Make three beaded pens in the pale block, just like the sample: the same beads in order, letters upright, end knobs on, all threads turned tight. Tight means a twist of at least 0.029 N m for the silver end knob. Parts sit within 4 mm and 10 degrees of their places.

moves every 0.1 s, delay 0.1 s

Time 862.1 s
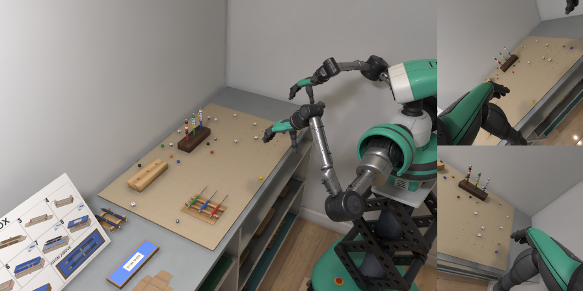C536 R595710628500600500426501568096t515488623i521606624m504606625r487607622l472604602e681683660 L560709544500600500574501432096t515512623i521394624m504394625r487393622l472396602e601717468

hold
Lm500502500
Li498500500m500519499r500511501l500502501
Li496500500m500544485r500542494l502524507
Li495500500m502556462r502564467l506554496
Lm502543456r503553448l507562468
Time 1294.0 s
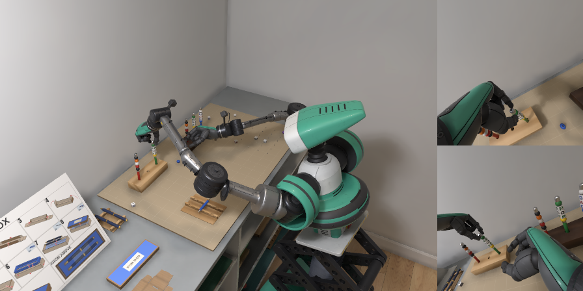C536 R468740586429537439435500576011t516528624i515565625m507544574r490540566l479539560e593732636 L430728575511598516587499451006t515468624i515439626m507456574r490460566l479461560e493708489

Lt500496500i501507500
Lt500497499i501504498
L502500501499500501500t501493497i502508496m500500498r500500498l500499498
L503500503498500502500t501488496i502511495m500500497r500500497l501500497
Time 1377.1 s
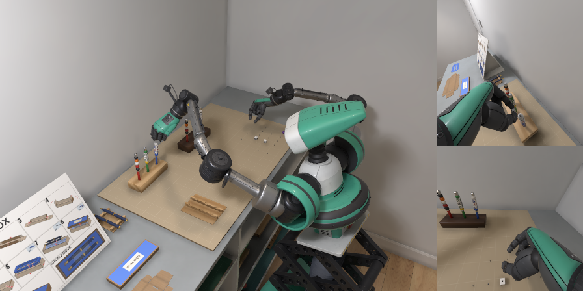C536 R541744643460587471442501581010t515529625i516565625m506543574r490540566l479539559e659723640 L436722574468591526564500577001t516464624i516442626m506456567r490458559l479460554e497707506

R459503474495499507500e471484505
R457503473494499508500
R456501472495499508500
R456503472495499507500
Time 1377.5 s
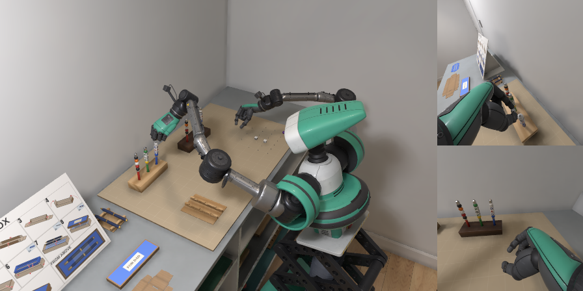C536 R523745632453580463440501580010t515529625i516565625m506543574r490540566l479539559e645717642 L436722574468591526564500577001t516464624i516442626m506456567r490458559l479460554e497707506

R456503473494500508500e460493500
R456502473494500508500e460494498
R457502472495499508500e458497496
R456502472495499508500e460500495
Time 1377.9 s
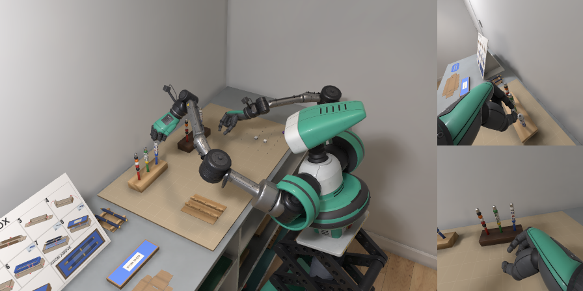C536 R503746620445571456439501579010t515529625i516565625m506543574r490540566l479539559e628713643 L436722574468591526564500577001t516464624i516442626m506456567r490458559l479460554e497707506

R456503473495499508500e457504493
R456503473494499507500e458508491 Le500499501
R456501473494500508500e459510489
R456503473495500508500e457514486
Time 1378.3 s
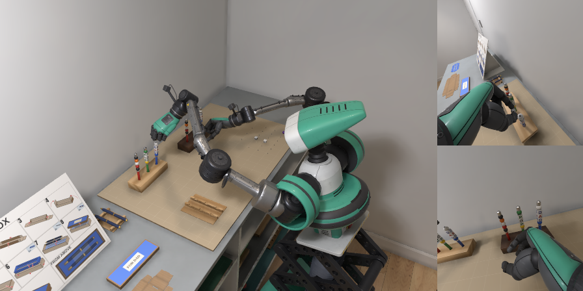C536 R483747607439562450437501578010t515529625i516565625m506543574r490540566l479539559e609714639 L436722574468591526564500577001t516464624i516442626m506456567r490458559l479460554e497707506

R455503473495500508500e458515483
R456502473495499508500e461516481
R457503473495499507500e461519478
R458503475495500507500e464521476
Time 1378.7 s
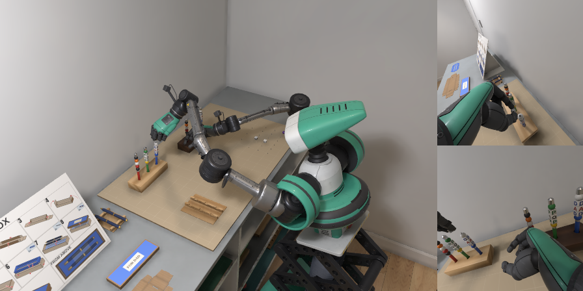C536 R464748595434551444436500576010t515529625i516565625m506543574r490540566l479539559e591720632 L436722574468591526564500577001t516464624i516442626m506456567r490458559l479460554e497707506

R463502478495500507500e469519476
R469502482496500506500e474515477
R476501486497501504500
R483500490498501503500
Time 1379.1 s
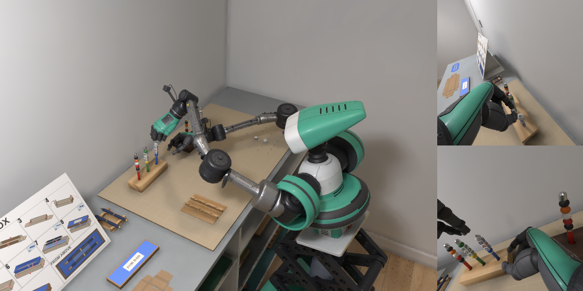C536 R447749585431541440434500575010t515529625i516565625m506543574r490540566l479539559e577727622 L436722574468591526564500577001t516464624i516442626m506456567r490458559l479460554e497707506

R491499495
hold
hold
hold
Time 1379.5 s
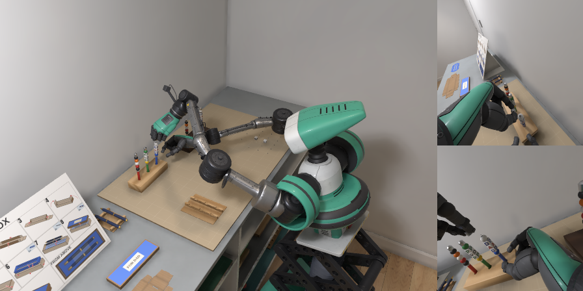C536 R443750582430538440435500576010t515529625i516565625m506543574r490540566l479539559e573730618 L436722574468591526564500577001t516464624i516442626m506456567r490458559l479460554e497707506

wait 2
Lt501495499i501506498
hold
R501498500
hold
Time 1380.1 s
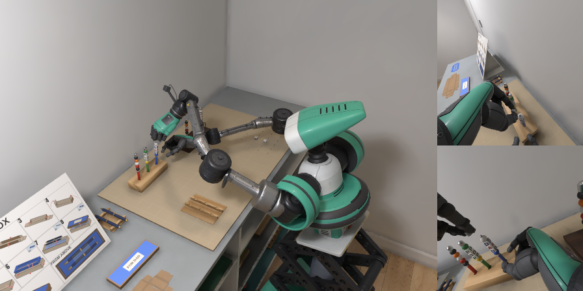C536 R443750582430538440435500576010t515529625i516565625m506543574r490540566l479539559e574730618 L436722574468591526564500577001t516465625i516442626m506456567r490458559l479460554e497707506

hold
hold
R491502499
R483504497
R483506493
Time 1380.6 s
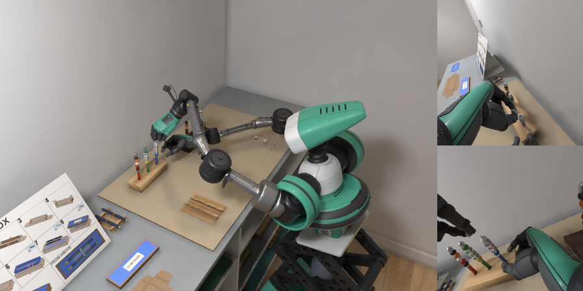C536 R441750582430538440435500576010t515529625i516565625m506543574r490540566l479539559e573730616 L436722574468591526564500577001t516465625i516442626m506456567r490458559l479460554e497707506

R486506491e489511483
R490505492e491513486
R493504494e494509489
R496501496
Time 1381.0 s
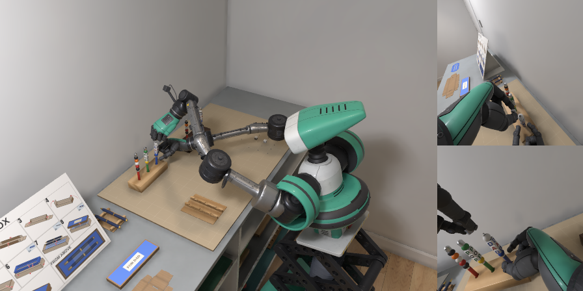C536 R435752579430538439435500576010t515529625i516565625m506543574r490540566l479539559e567734609 L436722574468591526564500577001t516465625i516442626m506456567r490458559l479460554e497707506

hold
hold
hold
hold
Rt500505500i500496500
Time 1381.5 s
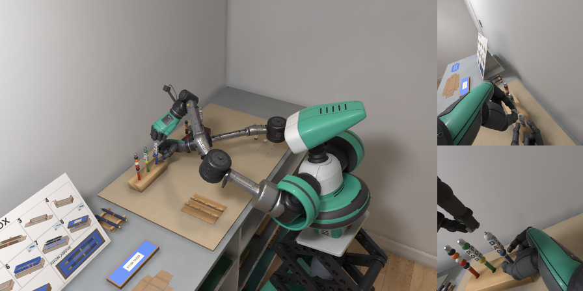C536 R434753578430538440435500576010t515529625i516565625m506543574r490540566l479539559e566735607 L436722574468591526564500577001t516465625i516442626m506456567r490458559l479460554e497707506

R500500499499500501500
Rt500505500
R500500500500500500500t500505500i500496500
Rt500505500i500496501
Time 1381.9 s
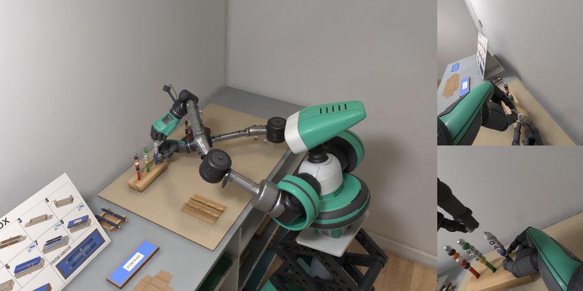C536 R434753577429537439435500576004t515534625i516561625m506543574r490540566l479539559e566735607 L436722574469591526564500577001t516465625i516442626m506456567r490458559l479460554e497707506

Rt500505500
Rt500505500i501494500
R499500499t500504498i501494498
Rt501510496i502488495m500500498r500501498l500500498
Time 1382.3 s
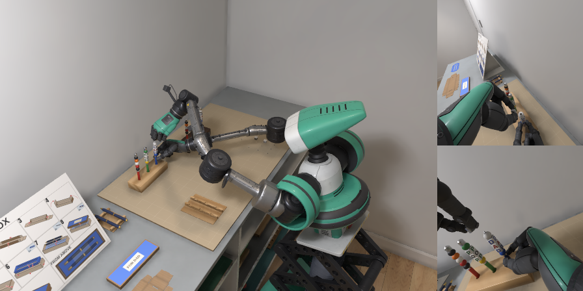C536 R434753578429537440435500576000t515537625i516558627m506543574r490540566l479539559e566735607 L436722574468591526564500577001t516465625i516442626m506456567r490458559l479460554e497707506

R499500500t502517493i503483493m500500497r500500497l501500497
R499500500t502518493i503484493m500500497
Rt502518493m500500497r500500497l501501497
Rm500500497r500500497
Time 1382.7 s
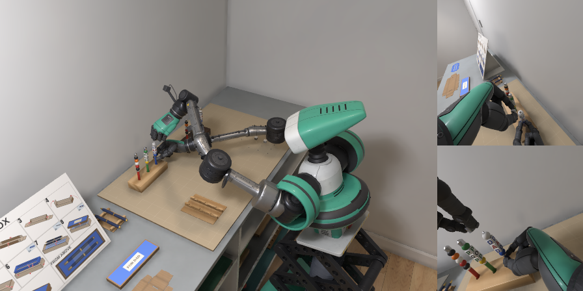C536 R433753577429537440435500576000t515538624i516556625m506543571r490540563l479539557e566735606 L436722574468591526564500577001t516465625i516442626m506456567r490458559l479460554e497707506

Rm500500497l500500498
Rt501513496i502488496l500500499
Rt500504499i500496499m500500501r500500501
R499499499t500499500i500501500m500500502l500500501
Rt500499500i500501500
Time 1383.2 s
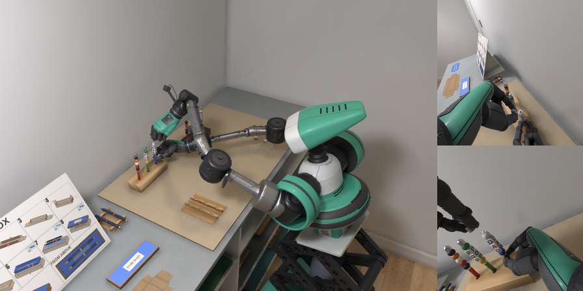C536 R433753577429537440435500576000t515537624i516557626m507544568r490540561l479540554e566735606 L436722574468591526564500577001t516465625i516442626m506456567r490458559l479460554e497707506

R499500499t500498500i500502500
Rt500498500i500502500
R500500499t500494500i499506500m500500501r500500501l501500501
R500500499500500501500t500493500m500500502r500500502l500500502
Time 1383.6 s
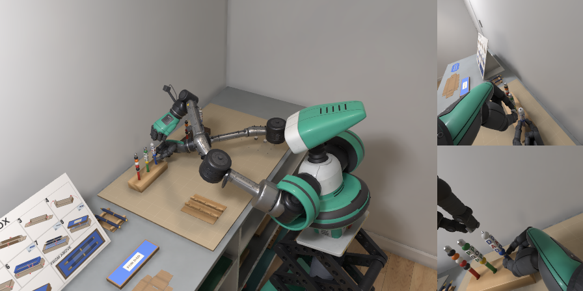C536 R433753577429537440435500576001t515535624i516559626m507544570r490540562l479540555e566735605 L436722574468591526564500577001t516465625i516442626m506456567r490458559l479460554e497707506

hold
Rm500500502r500500502l500500502
Ri500501500m500500502r500500502l500500502
Rt500505500i500496500r500500502
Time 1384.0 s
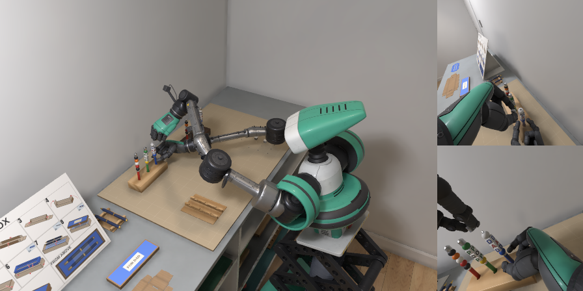C536 R432753577429536439435500576011t515528624i515564626m507544573r490540564l478540558e566736605 L436722574468591526564500577001t516465625i516442626m506456567r490458559l479460554e497707506

Rt500506500i500494500
R500499500
Rt500505500i501494500
Rt500505500i501494500
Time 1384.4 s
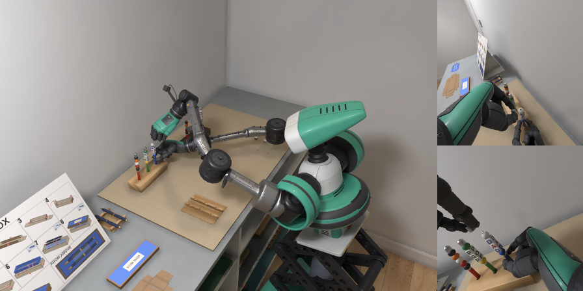C536 R432753577429536440435500576003t515534624i516559626m507544574r490540566l478540559e566736605 L436722574468591526564500577001t516465625i516442626m506456567r490458559l479460554e497707506

Ri501494500
Rt500503499i501495498
Rt501509496i502489495m500500498r500501498l501500499
Rt502516494i503484493m500500497r500500497l501500497
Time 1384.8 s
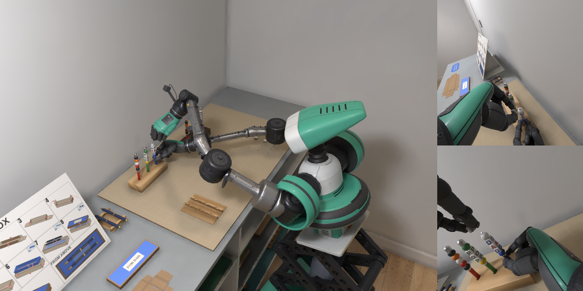C536 R432753577429536440435500576000t515535625i516556626m507544574r490540566l478540559e566736605 L436722574468591526564500577001t516465625i516442626m506456567r490458559l479460554e497707506

Rt502518493i503484493m500500497
R501500501m500500497r500500497
Rm500500497r500500497l500500498
R502499502i501484493m500500497l500500498
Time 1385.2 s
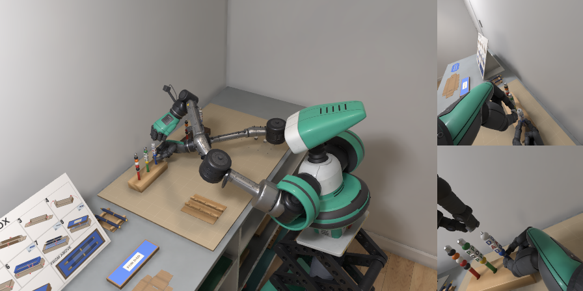C536 R433753577429536439435500576000t516537624i518556625m507544570r490540562l479540556e566736605 L436722574468591526564500577001t516465625i516442626m506456567r490458559l479460554e497707506

Ri501483493m500500497r500500497l500501498
hold
R500500499m500500497r500501497l500501498
hold
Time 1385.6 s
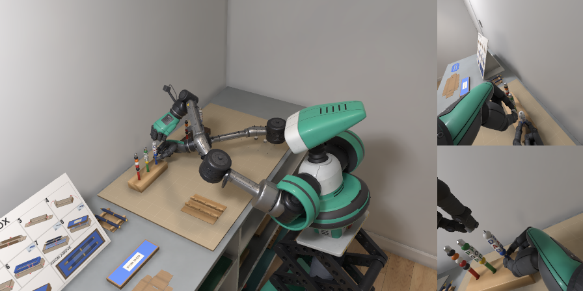C536 R433753577429536440435500576000t515537624i516556625m507544567r491540559l479541554e566736606 L436722574468591526564500577001t516465625i516442626m506456567r490458559l479460554e497707506

L500500500
Rm500501498r499501499l500501498 L495504503
L491508506
L492510505
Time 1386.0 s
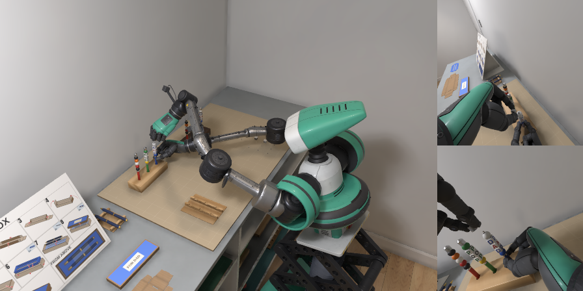C536 R433753577429536440435500576000t515537624i516556625m507545564r490541557l478541552e566736606 L434723574469591526564500577001t516465625i516442626m506456567r490458559l479460554e497707507

Rm500500499r500501499 L496509503
L498506501
hold
L500502500
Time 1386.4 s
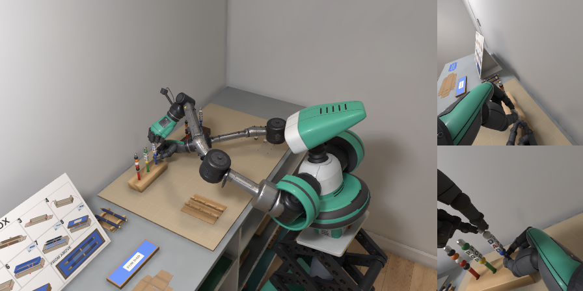C536 R433753577429536440435500576000t515537624i516556625m507545563r490542556l478542551e566736606 L432726576468591526564500577001t516465625i516442626m506456567r490458559l479460554e497709509

L500503500t501492498i501507498m500500499
Lt501491497i501508497m500500498r500499499l500499499
Lr500499498
Lm500500498l500499498
Lm500500498
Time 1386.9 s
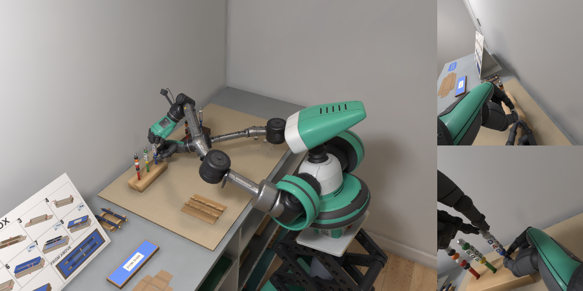C536 R433753577429536440435500576000t515537624i516556625m507545563r490542556l478542551e566736606 L432727576468591526564500577001t516465624i516443625m506456565r490458558l478459553e496709509

hold
hold
L500500500500503500500
L500500500500506500500
L500501499501509500500
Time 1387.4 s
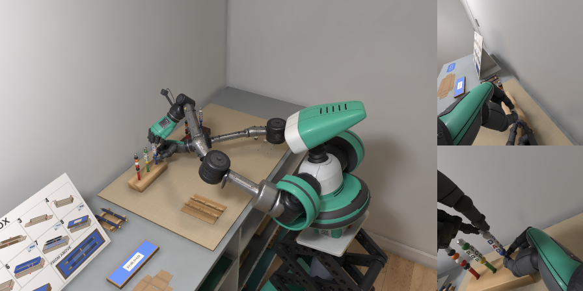C536 R433753577429536440435500576000t515537624i516556625m507545563r490542556l478542551e566736606 L432727576469591526566500575001t516465624i516443625m507456564r490458557l478459552e496709508

L500501498501512500500t500495499i500505499m500500501
L499501498500516500500m500500502r500500501l501500501
L498501499500521499500t500493498i500506498
L497501499500530499500t500492498i501507498m500500501e494506466
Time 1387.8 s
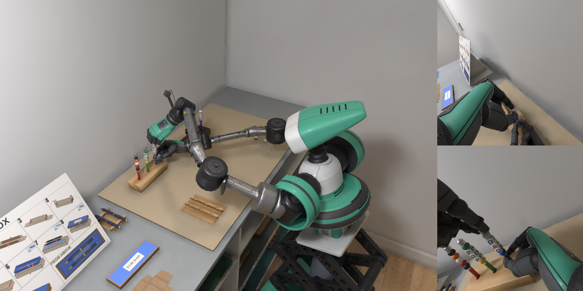C536 R433753577429536440435500576000t515537624i516556625m507545563r490542556l478542551e566736606 L432727576475591533580500560001t516465625i516442626m507456565r490458558l478459552e494711501

Rt503516494r500501500 L497502499500539500500t500491497i501508497m500500499r500500499
L497501499501547500500t500490497i501509497l500500499
L496501499501551500500t501489497i502511496m500499498r499499498
L495501500501549500500
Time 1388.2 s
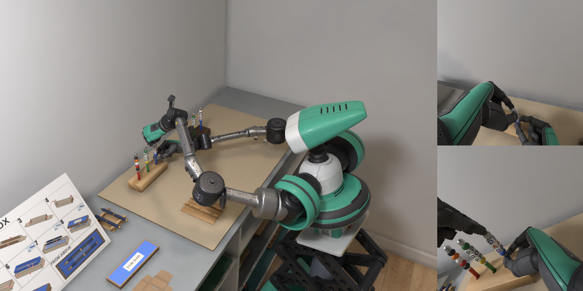C536 R433753577429536440435500576000t515537624i516556625m507545563r490543556l478542551e566736606 L432727576499591540600500503000t516464624i516442625m507456564r490458557l479459552e491715486

L495501502501544500500e498509501
L496500502501537500500t500489496i502511496m500500499l500500499
L497500502501529500500
L499501502501517500500
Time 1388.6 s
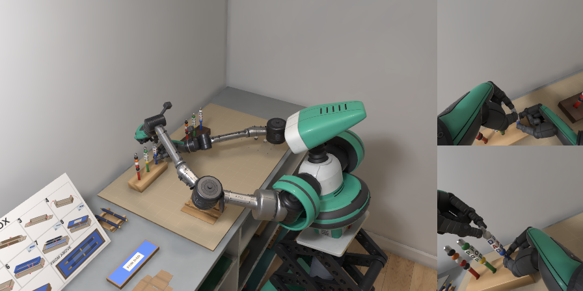C536 R433753577429536440435500576000t515537624i516556625m507545563r490543556l478542551e566736606 L431727576522591534583500445001t516464624i516443625m507455563r490457556l478459551e490719486

hold
hold
L500500499500500500500
Lt500492498i501508498
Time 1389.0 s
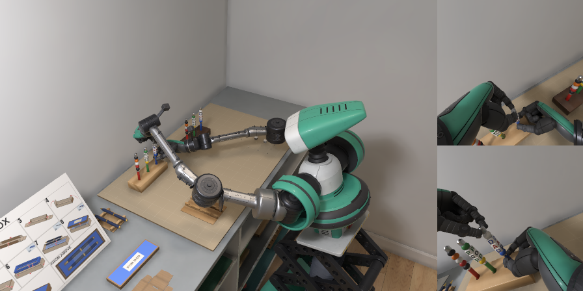C536 R433753577429536440435500576000t515537624i516556625m507545563r490543556l478542551e566736606 L431727576526591532577501436001t516464624i516443625m507455563r489457556l478459551e490720489

Lt500493498i501506498m500500501l500500501
Lt499495499i500505499m500501502r500501501l501500502
L500499500t500494499i501506498r500501502
L500498500t500495499i501505498m500501502
Lm500500502l500501501
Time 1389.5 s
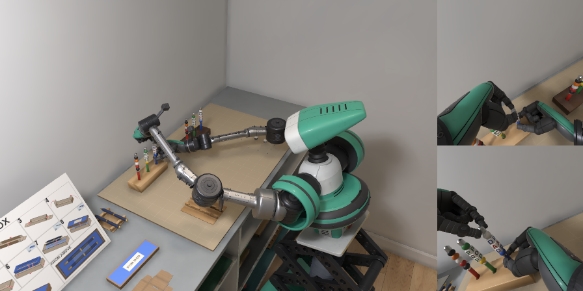C536 R433753577429536440435500576000t515537624i516556625m507545563r490543556l478542551e566736606 L431727576526591532577500436001t515465625i516442626m507456564r490458558l478459552e490720489

Lr500501501
hold
Ll501500501
L501499500500499500500t500496499i500504499
L501499500500496500500t500499500i500501500l500499500
L501499499500491500500t500501500i500499500l500500499
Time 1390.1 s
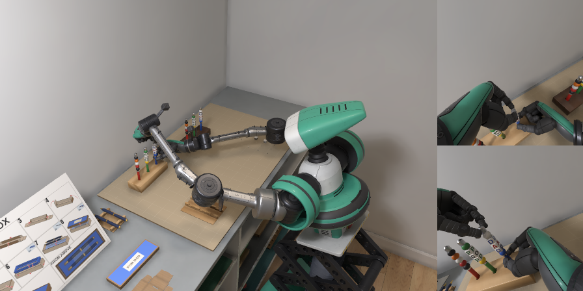C536 R433753577429536440435500576000t515537624i516556625m507545563r490543556l478542551e566736606 L431727576526591532577500437001t515465625i516442625m507456566r490459559l478460554e490720489

L502500499500475500500t500502500i500499500
L504501499499459500500t500502500i500498500
L505501499499450500500t500503500i500497500e503487494
L505501500500446500500t500504500i500496500e505482511
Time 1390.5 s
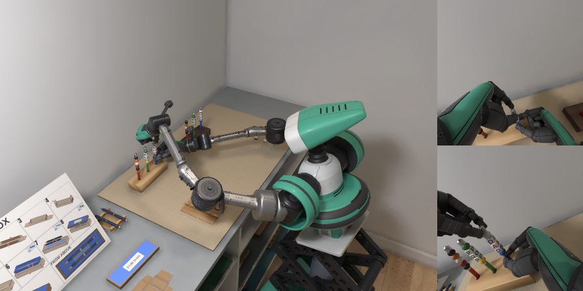C536 R433753577429536440435500576000t515537624i516556625m507545563r490543556l478542551e566736606 L431727576513591538595500468004t515467625i516440626m507456566r490459559l478460553e490719483

L505501502500444500500t500504500m500500502r500500502l500500502e506479532
L504501502499443500500i499498500m500499503r500502503l500500503
L504499502499450500500t500501500m500499504r500502503l500501503
L504500502499461500500m500500502r500502503l500500503
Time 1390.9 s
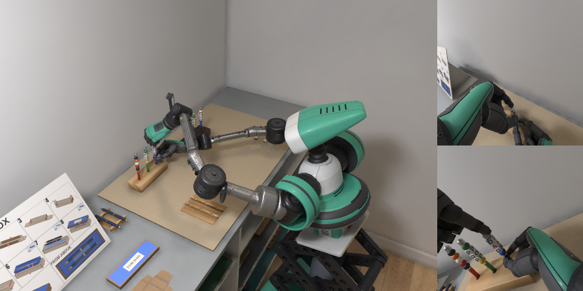C536 R433753577429536440435500576000t515537624i516556625m507545563r490543556l478542551e566736606 L432728576480591537587499549010t515471625i516436626m507455568r490459561l478460554e493711495

L502501501499477500500m499500502r500500502
Lm499500502r500500502l501500502
Lr500500502
Lm500500502r500500502
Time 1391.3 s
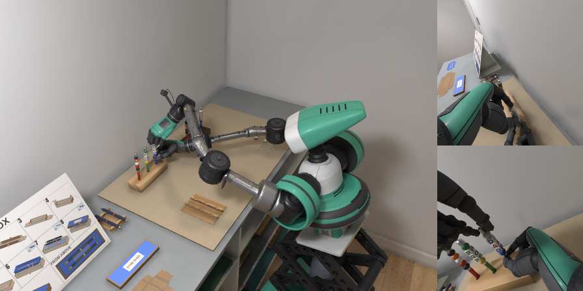C536 R433753577429536440435500576000t516537624i516556625m507545563r490543556l478542551e566736606 L432728576468591527564500577011t515471625i515436626m506455571r490461564l478460557e496710508

Ll500500501
Lr500499501
Lm500501501
Ll501501501
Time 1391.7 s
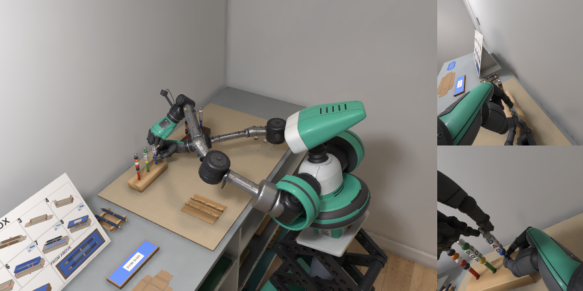C536 R433753577429536440435500576000t516537624i516556625m507545563r490543556l478542551e566736606 L432728576468591526564500577011t515471625i515436626m506455572r490461566l478460559e496710508

Lm500501501
L501500501
Lm500500501
L500499500500499500500
Lt500493500i500505500
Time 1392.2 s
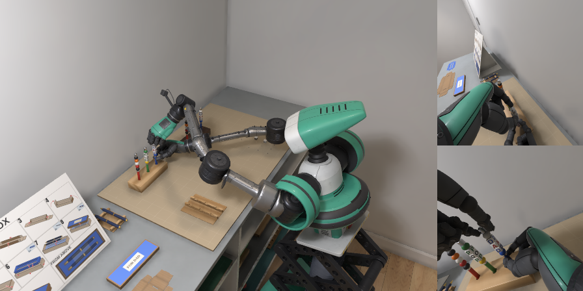C536 R433753577429536440435500576000t516537624i516556625m507545563r490543556l478542551e566736606 L432728576468591526564500577010t515471625i515436626m506456574r490460566l479461560e496710509

L500499500
L499499501499501500500t500493500i500506500
Lt500493499i501506500
L500499500500501500500t500497499i500502499
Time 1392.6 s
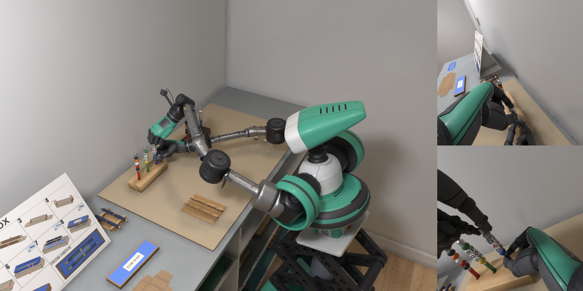C536 R433753577429536440435500576000t516537624i516556625m507545563r490543556l478542551e566736606 L432728577469591526564500577002t515465625i516440626m506456574r490460566l479461560e496710509

L501499499501502500500t500493498i501506498m500500499r500500499l500500499
L500499499500506500500t501490496i502510496m500500497r500500497l500500497
L500499499500516500500t501488496i502512496l501500497
L499499498500527500500m500500497r500500497e491502464
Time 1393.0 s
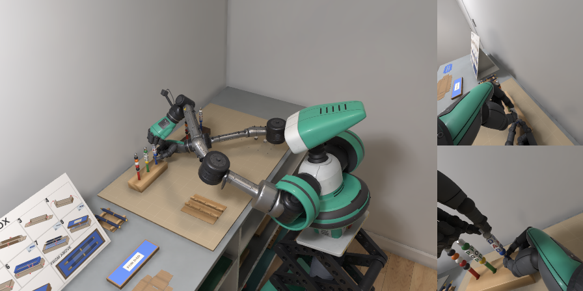C536 R433753577429536440435500576000t516537624i516556625m507545563r490543556l478542551e566736606 L432728577471591528569500572000t515463624i516441626m506456573r490460564l479461558e496710508

L498499497501537499500t502488496i502512496m500500497r500500497l501499497
L498499497501544499500m500500497
L497499498501548500500m500500497r500500497e494514460
L497499500501549500500m500500497r500499497l500500498
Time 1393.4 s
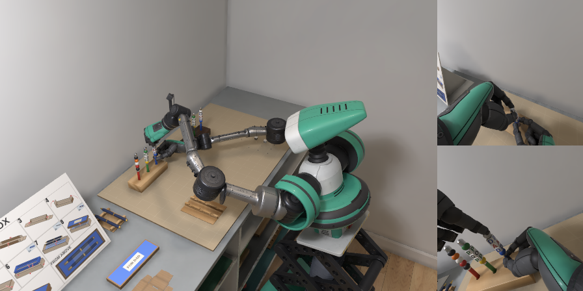C536 R433753577429536440435500576000t516537624i516556625m507545563r490543556l478542551e566736606 L432728576491592539597500522000t515463624i516442626m506456569r490460561l479460555e492713491

L497498500501549500500
L496498500501547500500m500500497r500499497l500500498
L496498501502541500500
L498498502502529500500
